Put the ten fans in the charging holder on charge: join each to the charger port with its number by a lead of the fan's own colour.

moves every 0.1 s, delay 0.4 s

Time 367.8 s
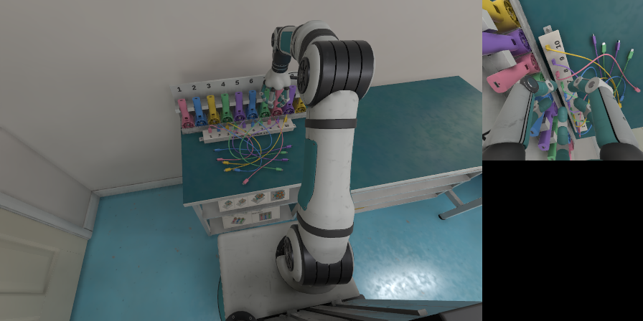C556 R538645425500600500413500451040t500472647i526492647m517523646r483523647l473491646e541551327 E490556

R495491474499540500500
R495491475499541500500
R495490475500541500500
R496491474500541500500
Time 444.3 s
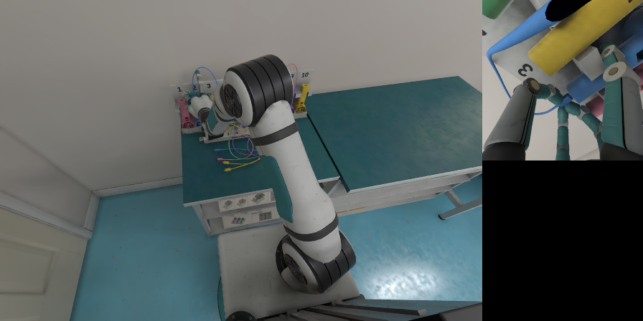C556 R451642434459508591409495459009t500488632i591469644m506511633r493511632l411471645e510557324 E490556

R501507498
hold
R500506497
hold
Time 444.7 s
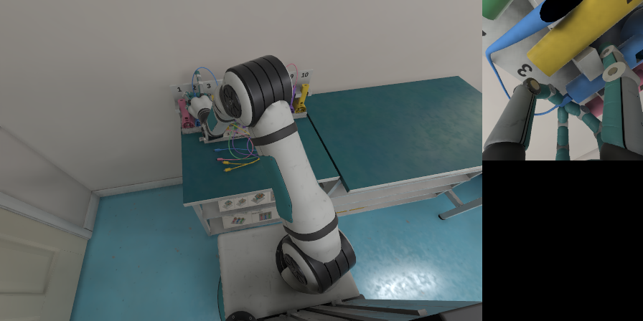C556 R451643434459507591409495459009t500488632i590469645m506511633r493511632l411471645e510557325 E490556

R500506497
hold
R500507497
hold
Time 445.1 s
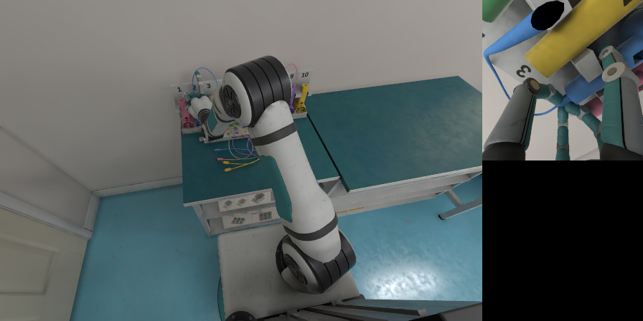C556 R451643434459507591409495459009t500488632i589469645m506511633r493511632l411471645e509558325 E490556

hold
hold
R500502497
R500498497t500510492m496492493r506491492
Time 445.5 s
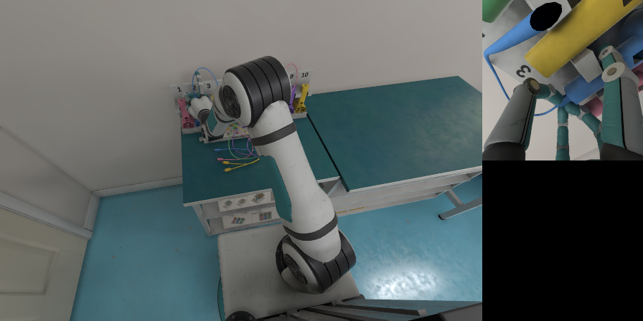C556 R451643434459507591409495459009t500488632i588469645m505510633r493511632l411471645e509558325 E490556

R500497498t500504498i500501500m499497498r502497498
Rt500499500i500501500m499500500r499500500
R501497498m500501500r499500500
Rt500499499i500501500r499500499
R501497497m500501499r499501499
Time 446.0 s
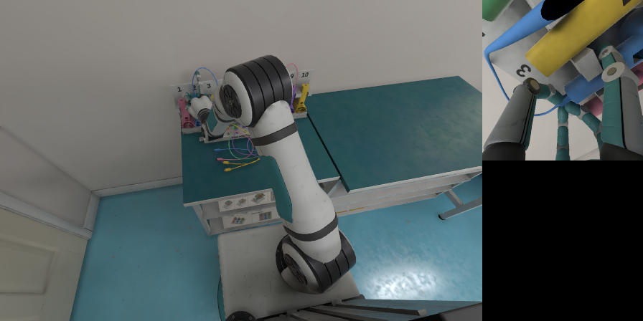C556 R451643434459508591409495459009t500487632i589469645m506511633r493511632l411471645e510557324 E490556

R501495495t500497500m501503499r498503500
R502491490t500493500i506501498m505506499r496505500l492497496
R503486485t500488501i513500494m507508500r495507501l487496492
R505479479t500492500i513500493r496506500l487496492
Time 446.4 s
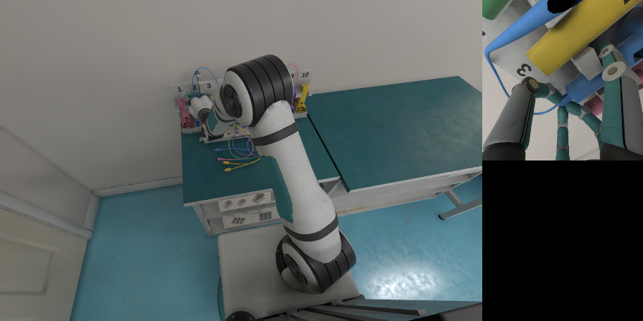C556 R451643434459508591409495459012t500485632i589468644m507512633r492512633l411471645e510557324 E490556

R506472475t500497500i519498486l487496491
R507465471i511497491m502501500
R508462469i508497493l493498495
R508465470i503498497l494498496
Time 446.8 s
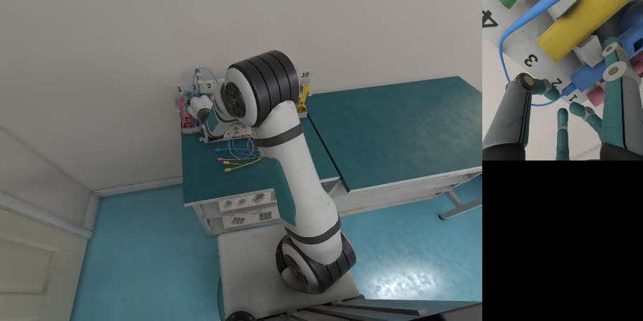C556 R452638429459508591409495459028t500476633i598467641m512518632r488517633l403468640e511553320 E490556

R506471473l495498496
R504483484
R502494495
hold
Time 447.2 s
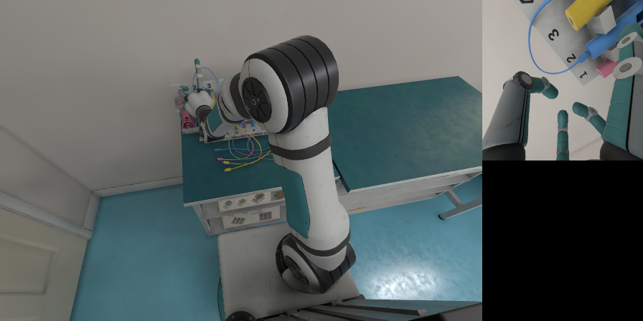C556 R455623416459508591409494459033t500475633i611464630m514520632r486520632l391465633e518542307 E490556

R501499500
hold
hold
hold
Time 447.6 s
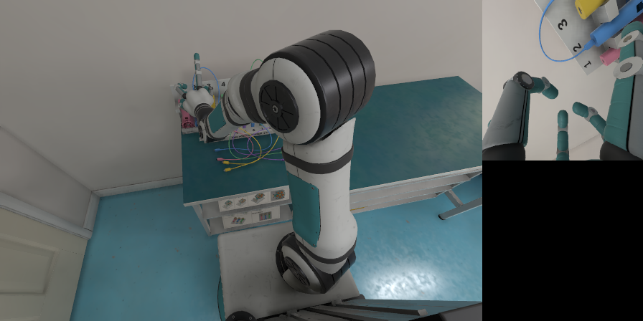C556 R456617411459508591409494459033t500475633i612464629m514520632r486520632l387463629e522537298 E490556

R506502493491499505500t500502500m499499500r501499500
R511506486482499510500t500505500m497496500r502496500
R517509480474501514500t500505500
R520512476467503516500t500500499m500499500r500499500
R521514473465507516500t500503498i499500501m498497498r502497498l501501501
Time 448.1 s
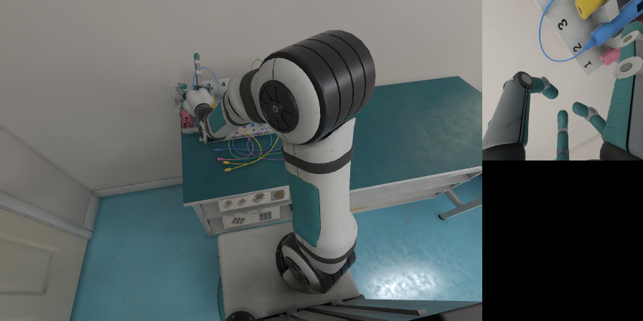C556 R456618410459509591409493459033t500475633i612464629m514520632r486520632l387463629e523537298 E490556

R521514474466511513500t500501500i500499500m499499500r501499500l500501500
R515509481475509509500t500501499i500500501m499499499r501499499
R509505489484506505500t500505497i496501504m497496497r503496497l503501503
R507505493489504503500t500509494i494502506m495492494r506493494l506502505
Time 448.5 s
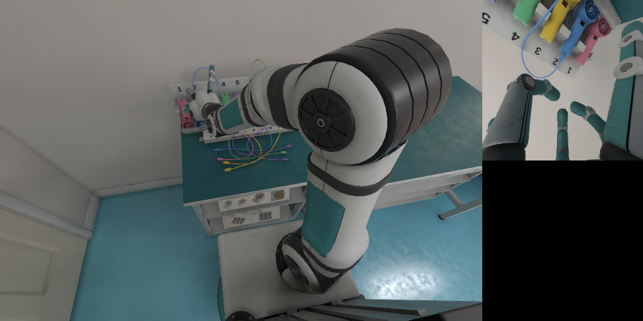C556 R463623401456537582414458473026t500479632i612464629m512517632r487517632l387463629e531533288 E490556

R506503493490504503500t500507496i492503507m495494496r505494496
R507503493490504503500t500496504i503499497m502503503r498502503l497499497
R507503493490504503500
R507504493491505503500
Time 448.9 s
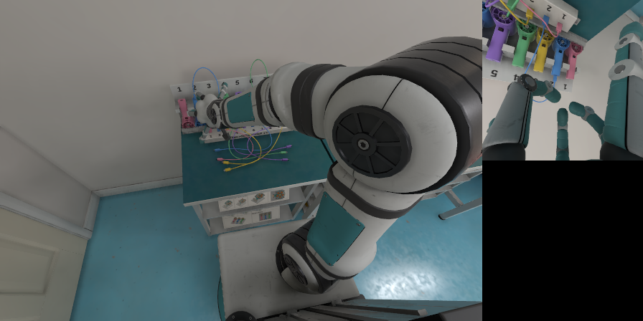C556 R468628394460557571418442500018t500483630i610464631m510514630r490514630l389464631e537531281 E490556

R507504493490505503500i503499497l498499498
R507504492489505503500
R508503492489506502500r500501501
R508504492489507501500
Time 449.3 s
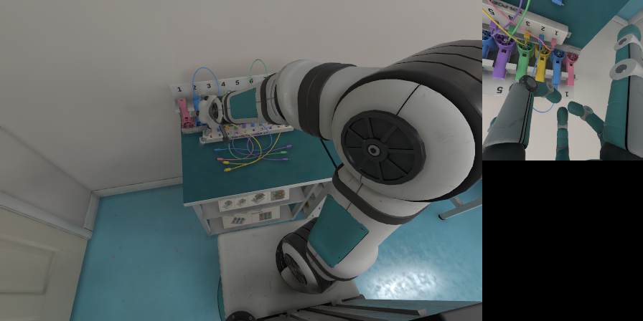C556 R471630390461566565422440515018t500482632i611464631m510514631r490514631l388464630e538530279 E490556

R508504492490507501500
R507504492490507502500
R509506488485510502500
R515511482476517500500
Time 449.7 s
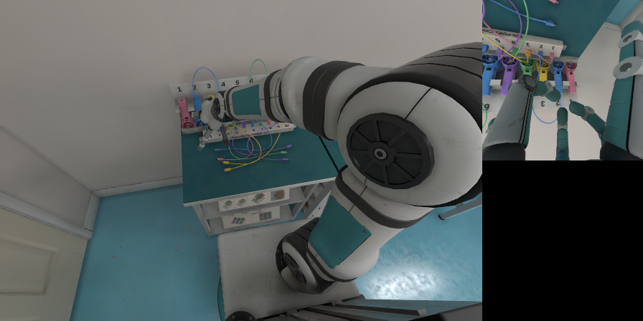C556 R474633387464574557426440531021t500481633i612463629m511515632r489515632l387464629e539530278 E490556

R519516477470523498500
R519519476470526494500
R519525476472526491500
R519536476474524488500
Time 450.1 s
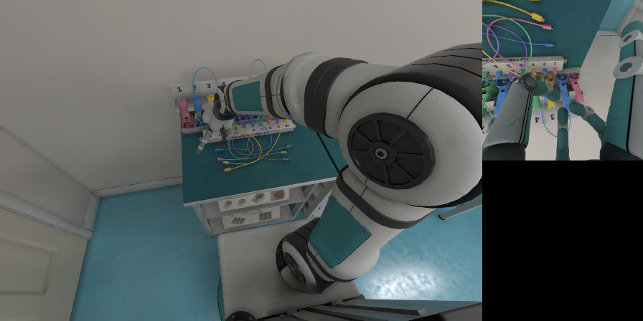C556 R477636382470584544434448554021t500481633i613463629m511515632r489515633l387464629e539530278 E490556

R516546480480519489500
R511554486490510493500
R507551490497503497500
R505538493
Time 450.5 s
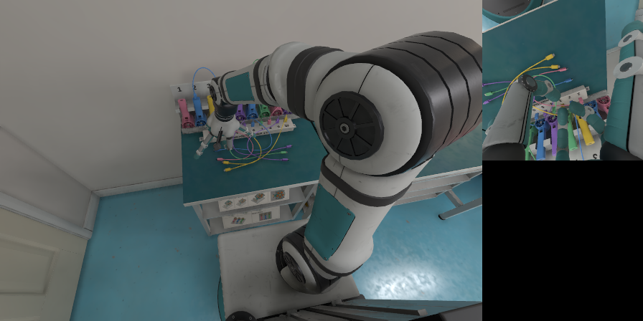C556 R486647370490599512460485590021t500481633i613463629m511515632r489515633l387464629e535531285 E490556

R503523496
R502509498
hold
hold
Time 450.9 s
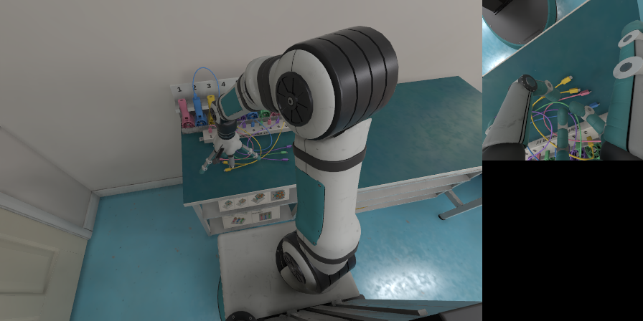C556 R491669364500600498472502596021t500481633i613463629m511515632r489515633l387464629e527536299 E490556

R501499499
hold
hold
R500507501500501500500
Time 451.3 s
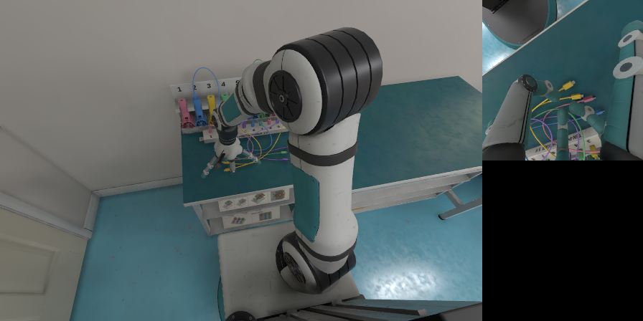C556 R491673364500600499472501596021t500481633i613463629m511515632r489515633l387464629e526538302 E490556

R498516504500502500500
R497523506500502500500
R497527506501502500500
R499525503
R500519500
R501513499
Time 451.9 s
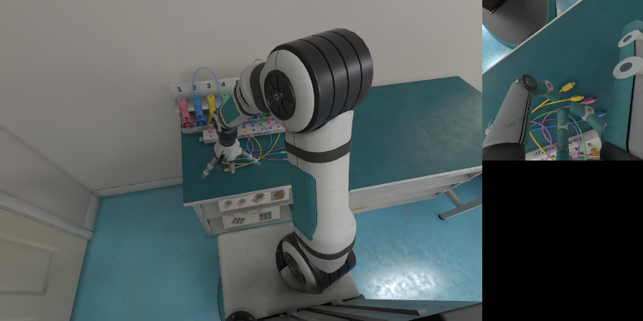C556 R490677364500600498473501596021t500481633i613463629m511515632r489515633l387464629e524539305 E490556

R501509499t500502500m499499501r501498500
R501505499t500505500m498496501r503496500
R501502499m497496500r503496500
Rt500505500m497496500r503495500
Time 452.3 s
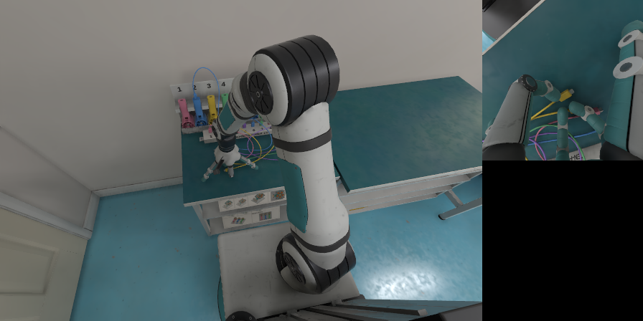C556 R489688366500600499475501597021t500481633i613463629m511515632r489515633l387464629e520544312 E490556

R501500499500501500500t500501500m497496500r500499500
Rt500502498m499498498r501498498
Rt500505497i496501503m497496497r503496497l504501503
Rt500507496i494502505m497495496r504494496l506502505
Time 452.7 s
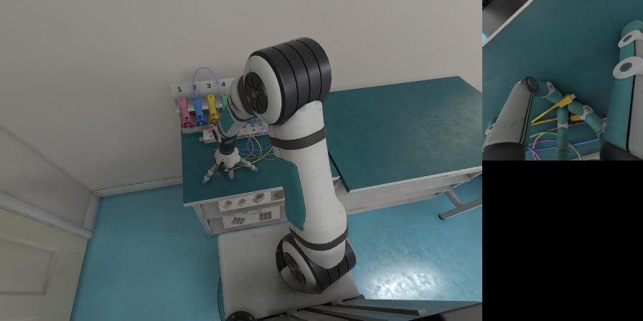C556 R489691366500600499475501597014t500485633i613463629m509513633r491512633l387464629e519546314 E490556

Rt500507496i494502505l506502505
R501497499i494502505l506502505
R501494499i494502505r503495496l506502505
R501489500i494502504m497495496l506502504
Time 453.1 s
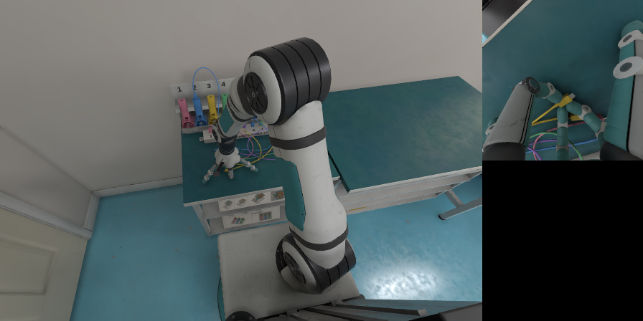C556 R489691366500600499476501597012t500485633i612463629m508511633r492511633l388464629e519546314 E490556

R501485500i494502504l506502504
R501483499i494502504l506502504
R501483499i493502504l507502504
R501489499i493502504l507502504
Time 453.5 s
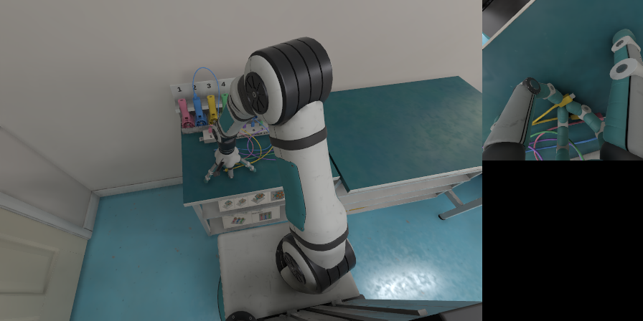C556 R489690366500600499476501597011t500487633i604466636m508511633r493511633l396466636e519545313 E490556

R501495500i493502504l507502504
Ri494502503l506502503
hold
hold
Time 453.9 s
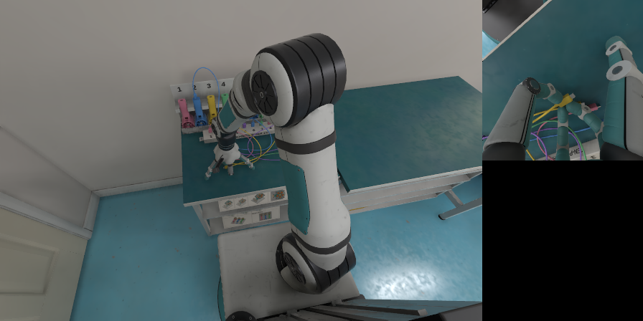C556 R489683366500600499476501597011t500487633i597468641m508512633r493511633l403468641e521542309 E490556

R505502499t500509493i502500499m495492493r505492493l498500499
R510504499t500514489m492489490r507489490
R513508499i501500500r508488490l499500500
R513511500501500501500
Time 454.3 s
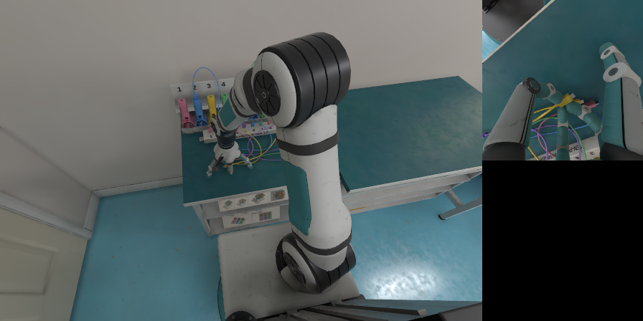C556 R489682366500600499476501597011t500487633i590471645m508512633r493511633l410471645e522542309 E490556

R508511499i498500501m495488490r508488489l502500501
R503508499t500511492i499500500m496491493r506491492l501500500
R501504499t500504498m499497498r502497498
R501501500t500499500i501500499m500501500r499500500l499500500
